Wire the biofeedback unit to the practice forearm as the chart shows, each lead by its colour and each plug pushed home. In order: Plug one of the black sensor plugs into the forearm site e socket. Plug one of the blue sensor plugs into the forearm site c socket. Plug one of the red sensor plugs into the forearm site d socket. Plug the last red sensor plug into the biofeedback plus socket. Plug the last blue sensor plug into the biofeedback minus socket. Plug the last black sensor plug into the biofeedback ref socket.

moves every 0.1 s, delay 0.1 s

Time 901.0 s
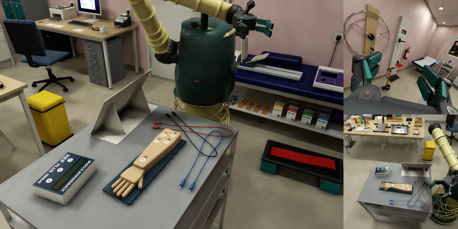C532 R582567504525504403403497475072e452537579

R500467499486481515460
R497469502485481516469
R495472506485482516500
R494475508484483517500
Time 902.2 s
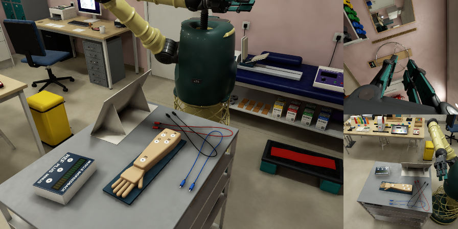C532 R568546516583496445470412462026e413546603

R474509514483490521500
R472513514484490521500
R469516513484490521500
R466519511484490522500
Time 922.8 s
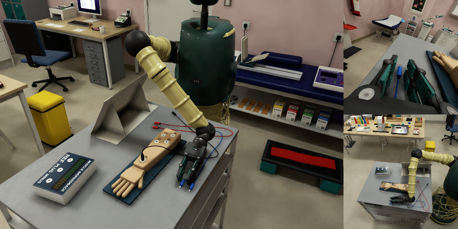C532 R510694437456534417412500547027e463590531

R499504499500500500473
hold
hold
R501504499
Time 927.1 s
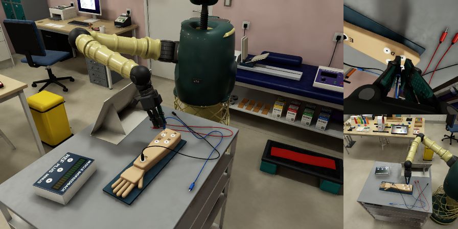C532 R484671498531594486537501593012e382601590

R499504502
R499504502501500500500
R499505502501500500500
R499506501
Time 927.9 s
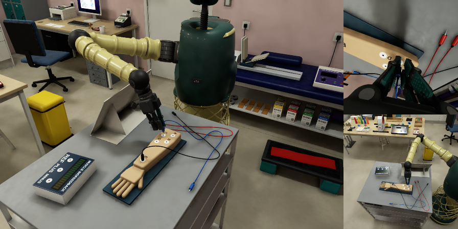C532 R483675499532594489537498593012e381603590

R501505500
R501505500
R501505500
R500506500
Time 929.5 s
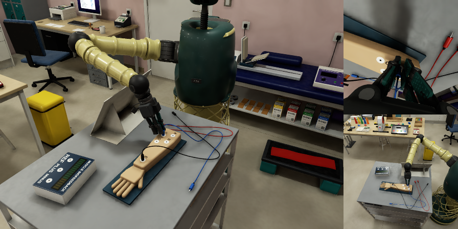C532 R483681499533594488538498592025e381606589

R501495500500499501500
R501486500
R500475501500500502500e502489503
R501465505503499507500e508479498
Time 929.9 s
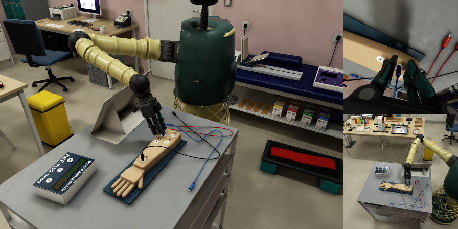C532 R483677499532594489538498593027e381603590

R502463510506498514500
R504475515508497521500
R504491518509496525500e534460475
R503501519509496527500e538465470
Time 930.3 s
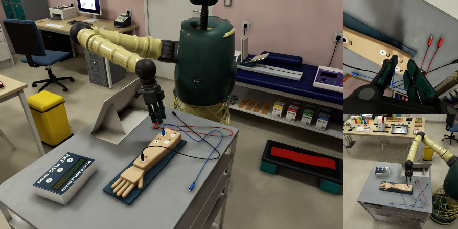C532 R484665504510599498535499594027e392587584

R503506519509496527500e543467468
R505509519509496528500e547469466
R505512519509496528500e551473464
R505514518508496528500e554477463
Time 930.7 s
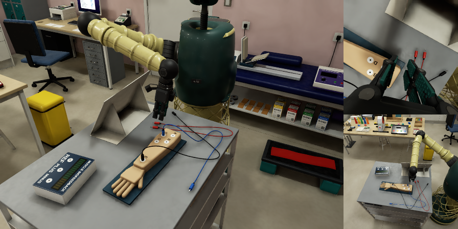C532 R485667513470595509529500596027e410575570

R504515517507495528500e557482463
R504517517507495528500e560488462
R505519517507496528500e563494461
R504521516506496528500e565501461
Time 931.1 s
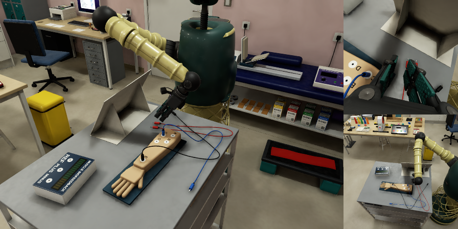C532 R487674520434574515522500597027e435569554

R503522515505496528500
R503520513504496524500e567503471
R503517510503497518500e564498480
R501513507502498512500e550497488
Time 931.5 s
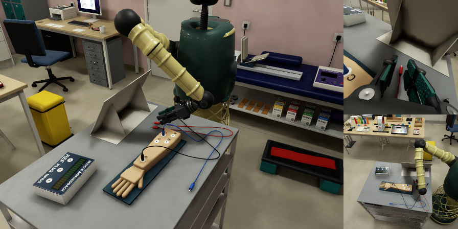C532 R488682526411543515517500599027e463570542

R499511504501499507500e534498493
R498508502501500503500e522497498
R499504501e515495501
Re508495501
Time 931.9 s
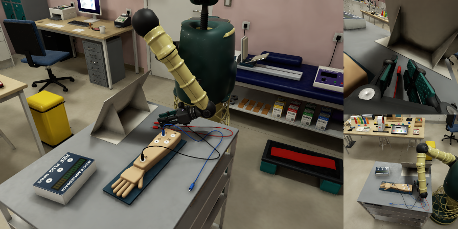C532 R488686527407534515516500599027e475568541

hold
hold
hold
R496504501e504499501
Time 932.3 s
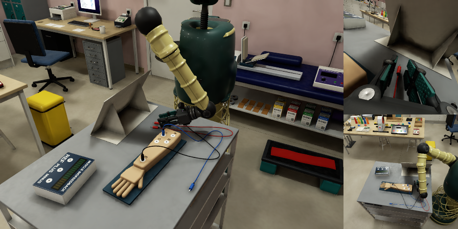C532 R488686527407535515516500599027e475568541

R492508503500501500500e508498501
R490509503e509498500
R491509502500501500500e508498500
R492509503
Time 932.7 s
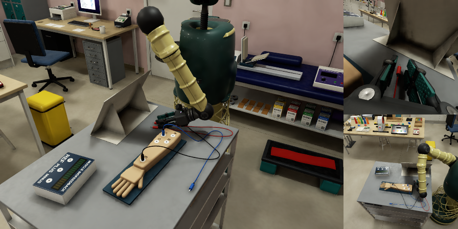C532 R484690528407534516517500599027e479567541

R493508503
R494506502
R495505501
R497504501
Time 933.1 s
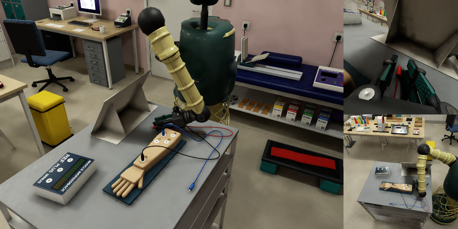C532 R481693529407534516517500599027e478568540

R499503501
R499503501500500500473
hold
hold
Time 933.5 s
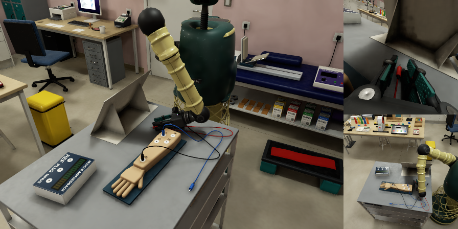C532 R481693530407534516517500599022e479569540

hold
hold
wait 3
R496492497499500497500
R492481493499499494500e477480517
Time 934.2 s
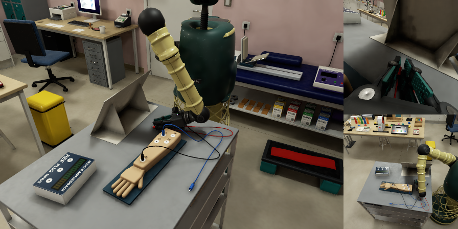C532 R481693530407534516517500599012e477567541

R485471489498499487500e465463533
R479467484497498480500e467447550
R478467479496498475500e472442561
R479469476496498474500e475449562
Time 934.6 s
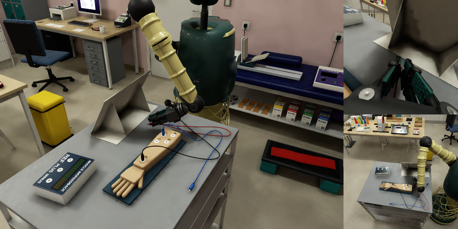C532 R473681524418555513515500599012e464547560

R481471472496498474500e475460557
R483473470497497473500e471472550
R487475468497497473500e454490540
R491477467497497474500e436508530
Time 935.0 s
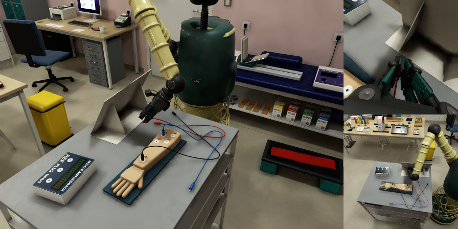C532 R466669511445583508512499599012e450536581

R497481467497498474500e437518521
R503485468498498474500e446523513
R512489469498498474500
R519493471498498473500
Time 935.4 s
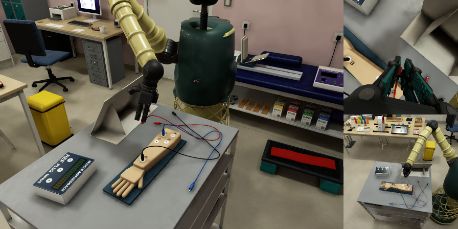C532 R465661497481598503508498600012e426545587

R522500475499497473500
R524507479499497473500
R523513484499498477500
R519516489500499482500
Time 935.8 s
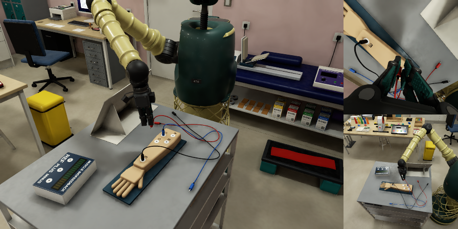C532 R475662487520598501503498600012e409562584

R513517494500499488500
R507515498500500494500
R503510501500500497500
R502505501
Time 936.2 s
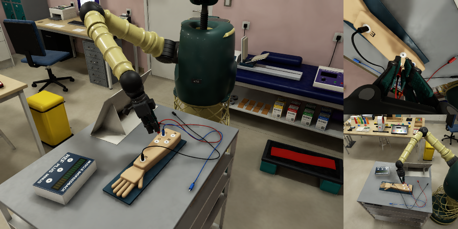C532 R479668484534594501502498600012e404570581

R501502501
hold
hold
hold
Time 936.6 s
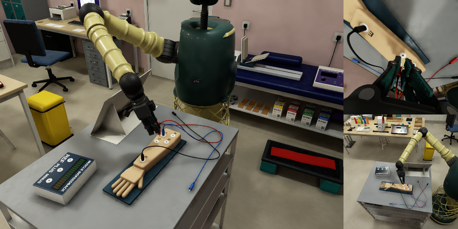C532 R479669484535594501502498600012e404570581

R500501500
R498502501
R497504501
R496504501
R497504501
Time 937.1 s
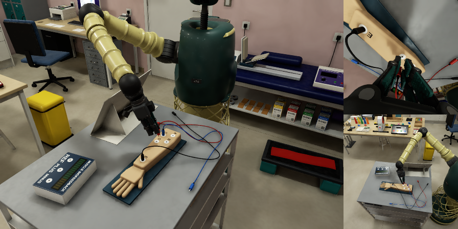C532 R478670485534594501502498600012e403571582

R497504502
R497504502
R497504501
R498505500
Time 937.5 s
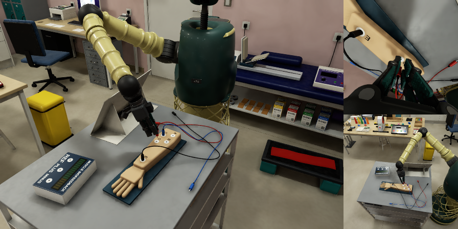C532 R476672485534594501502498600012e402572582

R498506500e497505499
R499505501e497505499
R500505501
R500505500
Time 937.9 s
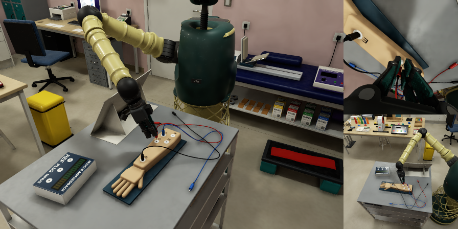C532 R476675486535594501502498600012e402573582

R501505500
R501505500
R500505500
R500505500
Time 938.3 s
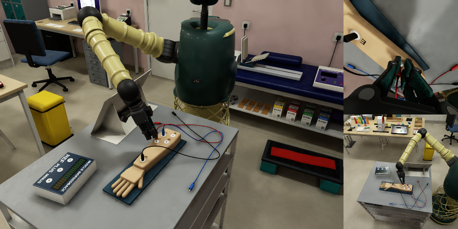C532 R476677485535594501502498600012e402574581

R500505500
R500507501
R500507501
R500507501
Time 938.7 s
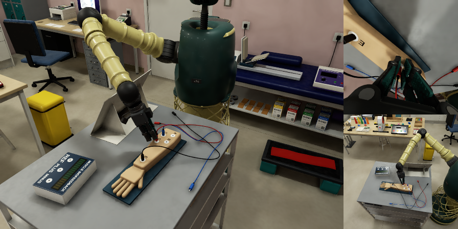C532 R476679485535594501502499600012e401575580

R500507501501500501500
R500509501
R501510501
R501509501
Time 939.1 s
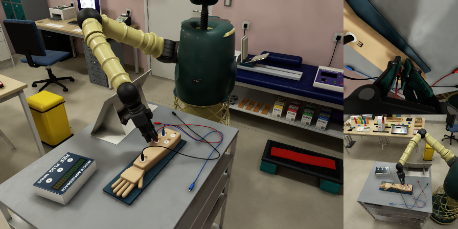C532 R476680485535594501502498600012e401576580

R500507501
hold
hold
R500504500501500501514
R501501500501500502515
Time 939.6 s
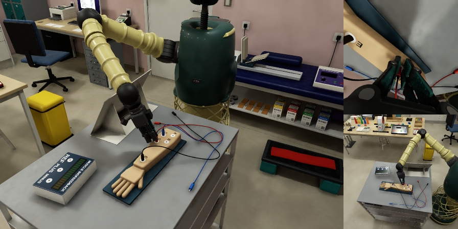C532 R476680485536593501502498600012e401576580

R501500500
hold
hold
R500497500
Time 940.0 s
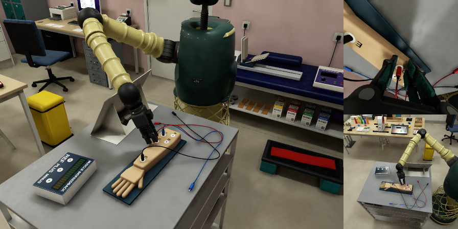C532 R476680485534594501502498600027e402575579

R500488500
R500475501
R499457502500500503500e503482514
R497444504500500507500
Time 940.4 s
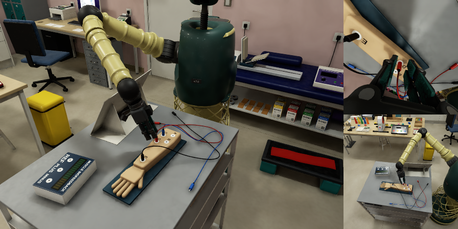C532 R475670486533595501503498600027e403570583

R492441510500501515500
R488445517501503523500
R485452526502503527500
R483461535502503528500e543448528
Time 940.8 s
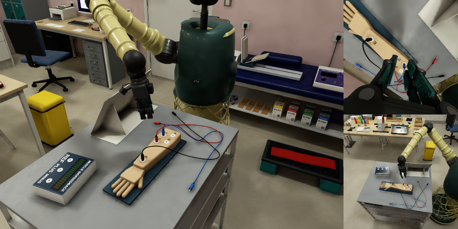C532 R470646493504600501506499600027e416548593

R485475544502503528500e543453529
R491489551502503528500e549456525
R505505552503503529500e561460512
R517519550504503529500e569469494
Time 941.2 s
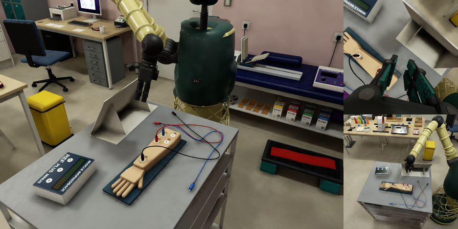C532 R467640513465593504511500599027e437530604

R525532543505503528500e556489470
R528539536504503527500e536511446
R527543529504503526500e525528430
R527543523504503524500e523540423
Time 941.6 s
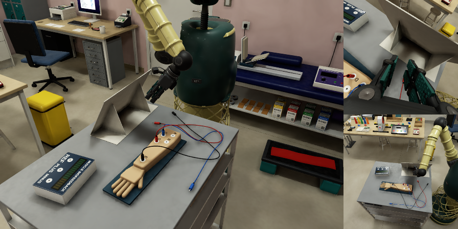C532 R478655529431572510515500599027e455532585

R526543517504502522500e538541426
R522544513504502521500e559536435
R517544511504502520500e567536444
R512541508504502516500e557537455
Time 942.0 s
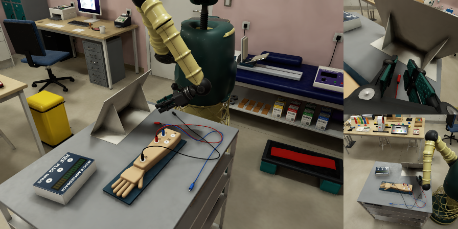C532 R488674535412545516518501598027e477548556

R507535505503502511500e541533466
R503524502501501506500e523523479
R501515501
R500507501
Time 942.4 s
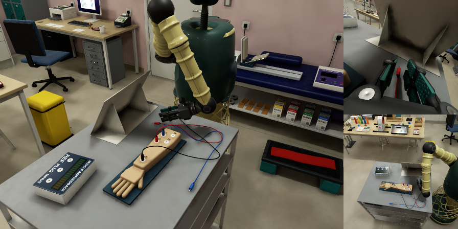C532 R489685537408534518520500598027e490559546

R500503501
R500501500
hold
hold
R496504502500499500500
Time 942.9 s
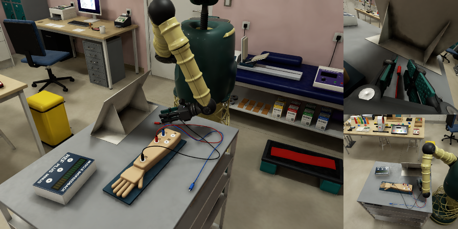C532 R489686537408535518519500598027e490559546

R493508503500498500500
R491510503
R492510503500499500500
R492509503500499500500
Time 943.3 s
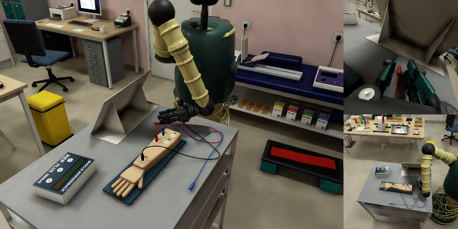C532 R486689538408535516518500598027e489561544

R493507503e496506496
R494506502e495505496
R496505501e497504497
R498504501
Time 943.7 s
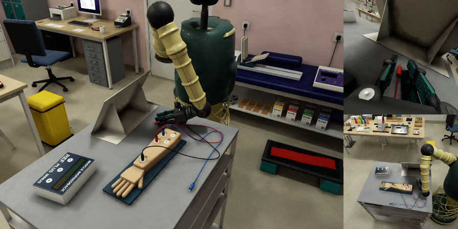C532 R483693539407535516517500599027e488563542

R499503501
hold
R499502500500500500473
hold
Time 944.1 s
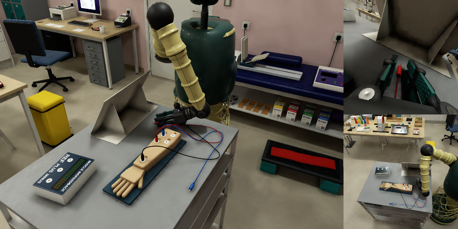C532 R483693539407534516517500599027e488564542

hold
hold
hold
hold
